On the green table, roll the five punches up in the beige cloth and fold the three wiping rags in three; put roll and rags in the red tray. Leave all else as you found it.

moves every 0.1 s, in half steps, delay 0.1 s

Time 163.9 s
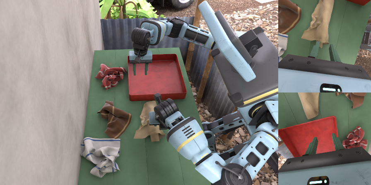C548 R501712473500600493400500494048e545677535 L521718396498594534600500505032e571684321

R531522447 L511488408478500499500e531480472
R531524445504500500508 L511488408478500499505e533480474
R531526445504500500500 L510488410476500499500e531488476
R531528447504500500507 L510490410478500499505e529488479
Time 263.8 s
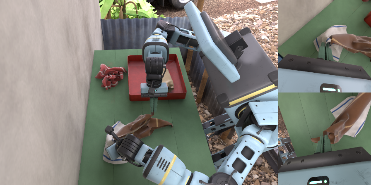C548 R512711411502595469400500495003e528666503 L470721372466581548582500558002e559689317

hold
hold
hold
hold
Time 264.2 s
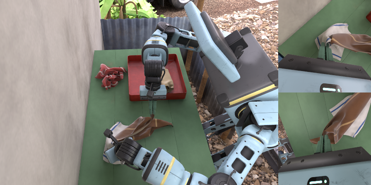C548 R512711411501595469400500495003e528666502 L470721371466581548582500558002e559690316

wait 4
R498500500
R492498506
R481496517500504500500
R469494531502510500500
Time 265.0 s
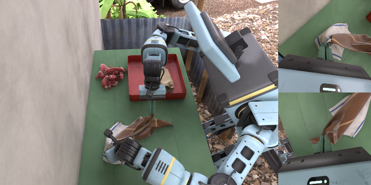C548 R510711412501595469400500496003e528666504 L470721371466581548582500558002e559690316

R458494542502512500500
R452492546502514500500
R446492545502516498500
R446492541504516498500
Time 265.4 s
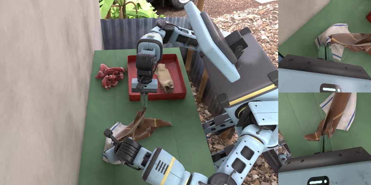C548 R499709422498596471400500507003e528666509 L470721371466581548582500558002e559690316

R448496534504516500500
R447498523502516502500
R445504517504516500500
R443512511504518498500
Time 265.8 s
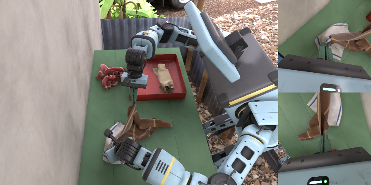C548 R488709428495596474402500519003e528667508 L470721371466581548582500558002e559690316

R442518507504520500500
R442524507504520500500
R446528505504520500500
R454532504504520498500
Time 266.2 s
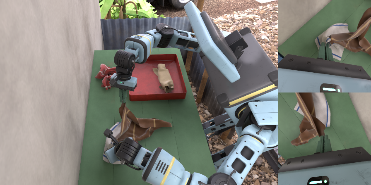C548 R475715429493597478406500533003e527670501 L470721371466581548582500558002e559690316

R464534502504518498500
R476536499504516500500
R488540491504516500500
R495546486504514498500
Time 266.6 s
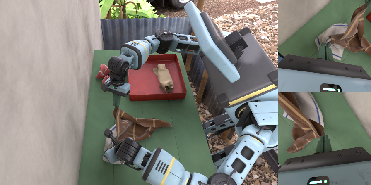C548 R470723429491598482411500545003e527674495 L470721371466581548582500558002e559690316

R497550478504512498500
R497552472502512500500
R499550472502510500500
R499546476
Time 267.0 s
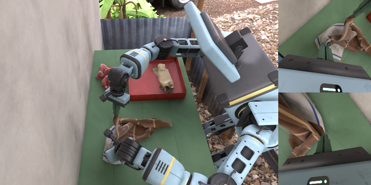C548 R470734423491598485415500552003e527680488 L470721371466581548582500558002e559690316

R501540480500502500500
R503536484
R503528488
R504520490
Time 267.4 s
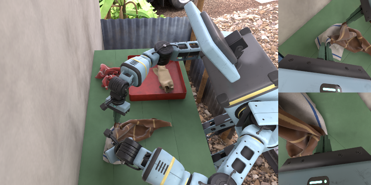C548 R470742420491598485415500553003e527684485 L470721371466581548582500558002e559690316

hold
hold
R500500500
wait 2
R510482504498496500500 L502488510502502500500
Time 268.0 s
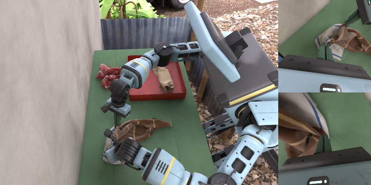C548 R470743419491598485415500553003e527685484 L470721371466581548582500558002e559690316

R522464509496490502500e494468540 L501476520502504502500
R527450513496484502500 L501468530502506502500
R533444514496482502500 L502464534504506502500
R539438514494482502500 L502462536506506502500
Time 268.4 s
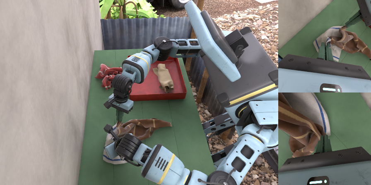C548 R475735421491598482411500545003e526677494 L470716376467580550583500555002e558687318

R541428514494480502500 L500456542506506504500
R543426514492478502500 L500454546506506504500
R541426514492478502500 L502454546506506504500
R539426512492480502500 L500458544506506502500e485480517
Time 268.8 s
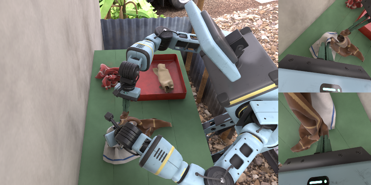C548 R484719424492596475405500531003e527670506 L470706385467576555586500551002e554685322

R540428508492480502500e512468533 L500460544506506502500e485478519
R538428506490482502500 L498460546506506502500
R534422504488482501500 L498458548506506504500
R532424504486482501500 L498462550504504504500
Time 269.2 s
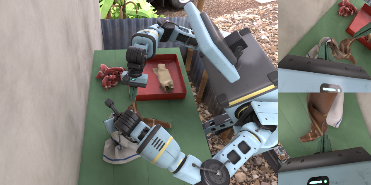C548 R492703426494594467402500517003e530663512 L470698395468573560588500548002e551681327

R534418502484482501500 L495460554506504502500
R534416504482482501500 L495460554506504502500
R532418502482484501500 L495462554506504502500
R532422502482486501500 L495466556506504502500e480482535
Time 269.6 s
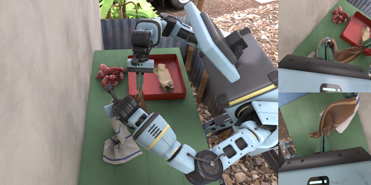C548 R499684427498589455400500504003e532660518 L469689407468570564589500545002e546678334

R532430500484486499500 L495472558504504502500e484478535
R532440500486490499500e509486514 L493478558504502504500
R532452500488494499500e509484514 L493486558506502502500
R532460496488496499500 L493498558506502502500
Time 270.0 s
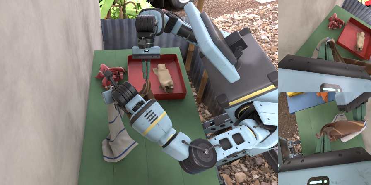C548 R506670427502583444400500496003e534656521 L468683420468568567590500543002e542674341

R530472493490498500500 L493510560504500502500
R528478491492500500500 L491510556504500502500
R525484489 L494510548504500502500
R514490493 L495506528
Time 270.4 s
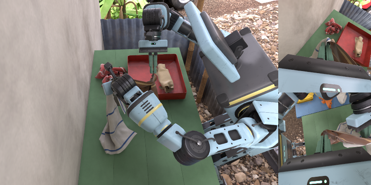C548 R512664425503579439400500495003e535655522 L466685432468565569591500542002e539675348

R506496496498498500500
L500500500
hold
hold
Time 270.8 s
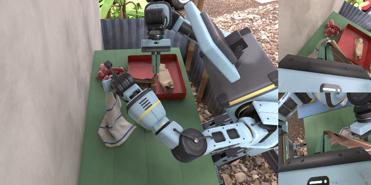C548 R514663424503579438400500494003e535655522 L466685435467564569591500542002e538675349

hold
hold
hold
hold
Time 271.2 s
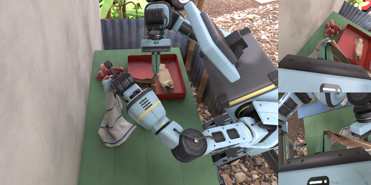C548 R514663424503579438400500494003e535655522 L466685434467564569591500542002e538675349

hold
hold
hold
hold
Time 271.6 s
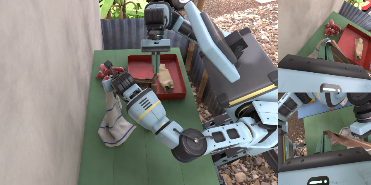C548 R514663424503579438400500494003e535655522 L466685434467564569591500542002e538675349

hold
hold
hold
hold
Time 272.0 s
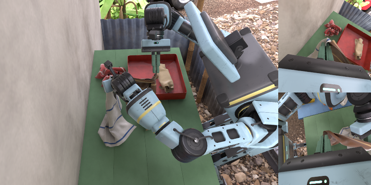C548 R514663424503579438400500494003e535655522 L466685434467564569591500542002e538675349

hold
hold
hold
hold
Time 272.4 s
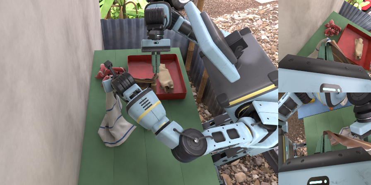C548 R514663424503579438400500494003e535655522 L466685434467564569591500542002e538675349

hold
hold
hold
hold
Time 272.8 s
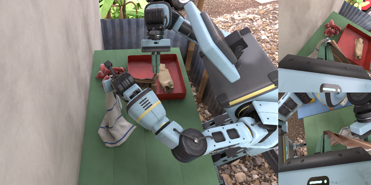C548 R514663424503579438400500494003e535655522 L466685434467564569591500542002e538675349

hold
hold
hold
hold
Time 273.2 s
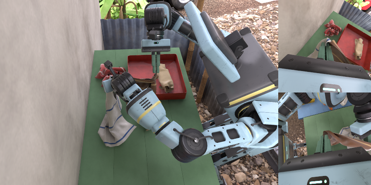C548 R514663424503579438400500494003e535655522 L466685434467564569591500542002e538675349

hold
hold
hold
hold
hold
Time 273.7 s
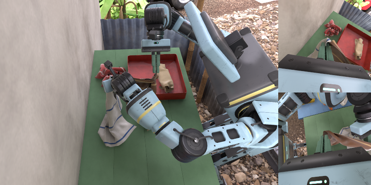C548 R514663424503579438400500494003e535655522 L466685434467564569591500542002e538675349

hold
hold
R498506494502500500500 L496516492
R497512488 L491532484498500498500
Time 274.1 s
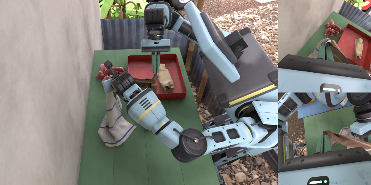C548 R514663424503579438400500494003e535655522 L466685434467564569591500542002e538676348

R495518482502500500500 L487540475496500498500
R493518482502500500500 L489540473494500498500
R493518482502500500500 L494538468494500498500
R493520480502500500500 L496532462494500498500
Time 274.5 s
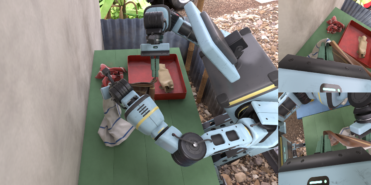C548 R512666421503580440400500495003e534656518 L463694429469567567591500542002e539680346

R493520478502500500500 L498528456496500498500
R493520478502500500500 L498524450496500498500e511508473
R493520480502500500500 L499522446494500498500e513500473
R493518480502500500500 L501522444494500498500
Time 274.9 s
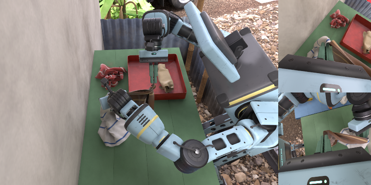C548 R511671416503581441400500495003e532657514 L463700419470570565590500543002e541682340

R493518480502500500500 L503522444494502498500
R491522482502500500500 L503528444494502496500
R491520482502500500500 L503528444494500496500
R491518484504500500500 L505532442492500498500
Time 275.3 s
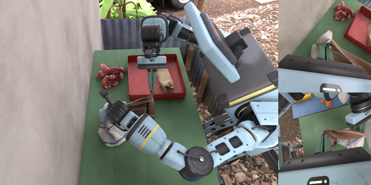C548 R509676412503582443400500495003e531659510 L463706406472573562591500542002e544685335

R491518484 L507534438492502498500
R493520482504500500500 L509536438492504496500e517504475
R491520484504500500500 L509536440490504496500
R491516486504500500500 L511532446490502496500
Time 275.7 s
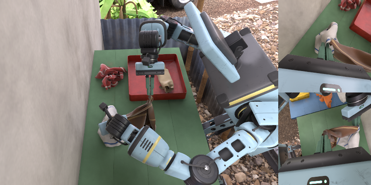C548 R507680408503584445400500495003e531659505 L465713393474578558591500541002e548687329

R492514490 L508530452492502496500
R494512492502500502500 L506522462494502498500
R496508494 L503512478
hold
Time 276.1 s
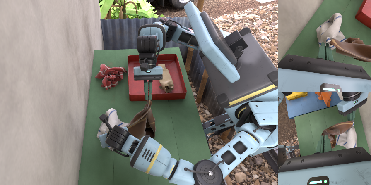C548 R506683405502585447400500495003e531660503 L467719383477581554592500539002e550689326

hold
hold
hold
hold
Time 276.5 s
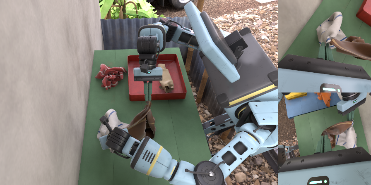C548 R506683405502585447400499495003e531660503 L467719383477581554592500539002e550689326

hold
R496504500 L490502506502498500500
R490508498502500498500 L477504511502496500500
R482514495504500498500 L467504514502494502500
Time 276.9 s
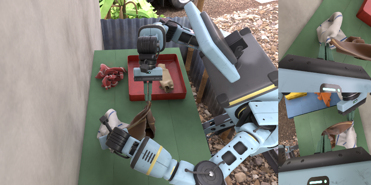C548 R505683405502585447400500495003e530660502 L465719384477581554591499540002e549689328

R480516495 L463504516502494502500
R480516495502500502500 L461506518502492502500
R480514497502500502500 L461506520502492502500
R482514497502500500500 L467506522502492502500
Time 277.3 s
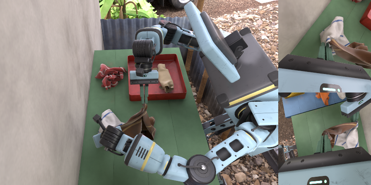C548 R501687404502586449400500495003e530662499 L457720388473580554589500545002e544690335

R484514497 L475506525502492502500
R488512499502500500500 L481508529502492502500
R490510502 L486508535502494500500e491498520
R490508504 L490508540504494502500e493498514
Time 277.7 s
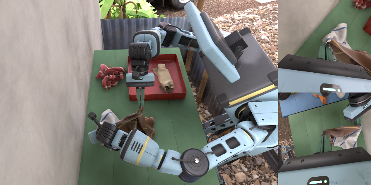C548 R498690404503587450400500495003e530663497 L452722394469579554587500550002e541690340

R492508504 L490506542504492502500
R494506504 L492508538502494500500
R494504504 L494506532502496502500
L497504518
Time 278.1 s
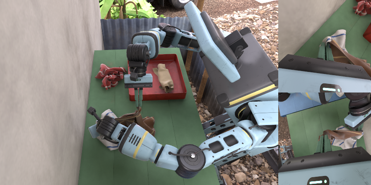C548 R496691405503587450400500495003e529664497 L450724402466577554584500554002e539690343

R500502500 L500502506
hold
hold
hold
R489510516502502500500 L502500498
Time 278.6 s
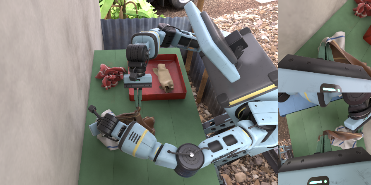C548 R496692405503587450400500495003e529665498 L450724404465577554584500554002e539691343

R478522531506506500500 L502500496
R472532543510508498500 L502500494500502498500
R468538551512510499500 L504500492500504498500
R463542554514512501500 L504500492
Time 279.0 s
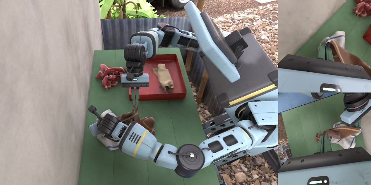C548 R491697412501589455400501500003e528666502 L450724403466577554585500553002e539691343

R461544554514512501500 L504500494500502500500
R462544550512514501500e497504516 L502500494
R460546544512514499500 L500500496500502500500
R458548538512516499500
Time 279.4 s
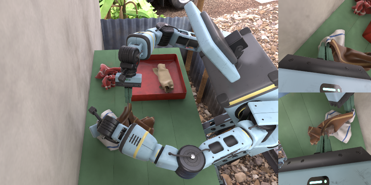C548 R483707423496593464400500510003e528668506 L451724401467577555585500552002e540691342

R456550532510516498500
R455554530510518498500
R453556530510518498500
R453556526510518498500
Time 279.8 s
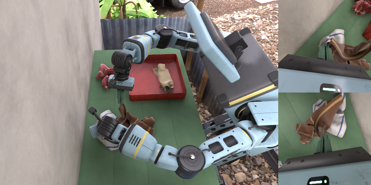C548 R473718431494596473403501522003e526673503 L451724401467577555586500552002e540691342

R457556522510518498500
R467552516508516498500
R477548511506512500500
R488546505504510500500
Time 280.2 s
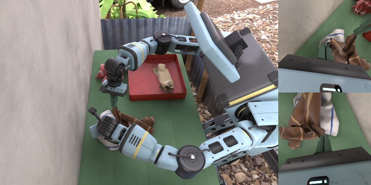C548 R465730435493598480406500534003e525679498 L451724401467577555586500552002e540691342

R494544502502508498500
R496542498502506498500
R498538496502506500500
R498536496502506500500
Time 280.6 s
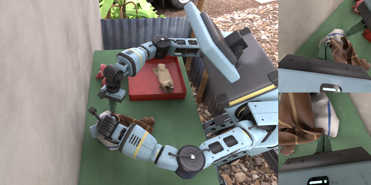C548 R464740435493598482408500539003e525684496 L451724401467577555586500552002e540691342

R498534496502504500500
R498530496502504500500
R500524496
R500514500
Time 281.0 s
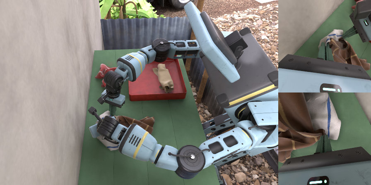C548 R464747434492598484409500542003e525687495 L451724401467577555586500552002e540691342

hold
hold
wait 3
R498504506
R495504512
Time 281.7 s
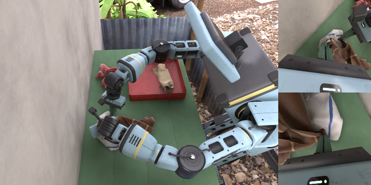C548 R464748434492598484409500542003e525687495 L451724401467577555586500552002e540691342

R495504518
R495504520
R495502524
R495502526
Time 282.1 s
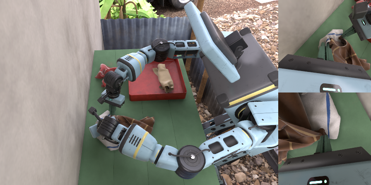C548 R463748438492598484409500542003e525687498 L451724401467577555586500552002e540691342

R493502528
R493502530
R493502530
R493502528
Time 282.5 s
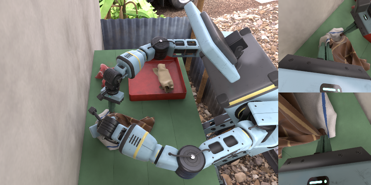C548 R461748444492598484409500542003e524687503 L451724401467577555586500552002e540691342

R493502528
R495502524
R495502522
R495502518
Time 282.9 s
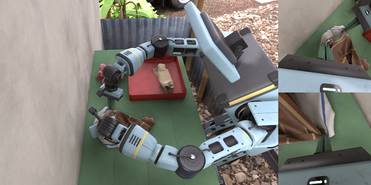C548 R460748449492598484409500542003e524687506 L451724401467577555586500552002e540691342

hold
R500502504
L500500498
hold
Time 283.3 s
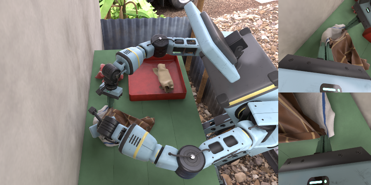C548 R459748450492598484409500542003e524687507 L451724401467577555586500552002e540691342

R500500502
R502488498
R504472492500498500500
R509458486498494500500
